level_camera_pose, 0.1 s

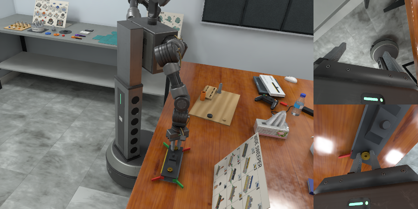R 167 924 1066, 0 100 1, -91 0 -41, 24. L 32 783 2306, 0 100 0, 55 0 -83, 110. Base. Camera 975, 4 53 85, 100 -7 0
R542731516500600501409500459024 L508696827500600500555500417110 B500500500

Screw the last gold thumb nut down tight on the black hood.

R542731516500600500400500503000 L508696826
